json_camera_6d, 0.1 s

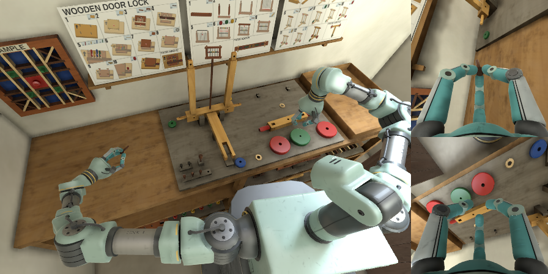R 420 -70 916, -1 55 83, -79 -51 33, 28, tips 0 -22 147, 19 11 146, -19 11 146. L -381 72 927, 44 -51 74, 68 72 10, 10, tips 0 14 144, 11 -7 144, -11 -6 144. Base. Camera 1780, 2 -56 -83
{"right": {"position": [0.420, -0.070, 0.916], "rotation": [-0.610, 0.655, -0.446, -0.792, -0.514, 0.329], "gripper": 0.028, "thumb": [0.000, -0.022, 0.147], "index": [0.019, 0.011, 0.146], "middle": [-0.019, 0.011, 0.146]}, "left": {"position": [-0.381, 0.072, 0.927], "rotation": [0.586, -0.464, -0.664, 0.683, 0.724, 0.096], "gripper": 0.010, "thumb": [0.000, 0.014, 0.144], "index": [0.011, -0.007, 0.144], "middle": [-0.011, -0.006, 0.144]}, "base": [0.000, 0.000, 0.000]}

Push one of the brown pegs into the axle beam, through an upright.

{"right": {"position": [0.420, -0.070, 0.916], "rotation": [-0.610, 0.656, -0.445, -0.793, -0.513, 0.329], "gripper": 0.028, "thumb": [0.000, -0.022, 0.146], "index": [0.019, 0.011, 0.146], "middle": [-0.019, 0.011, 0.146]}, "left": {"position": [-0.376, 0.071, 0.931], "rotation": [0.588, -0.456, -0.668, 0.681, 0.724, 0.105], "gripper": 0.000, "thumb": [0.000, 0.009, 0.142], "index": [0.004, -0.003, 0.140], "middle": [-0.006, -0.004, 0.141]}, "base": [0.000, 0.000, 0.000]}
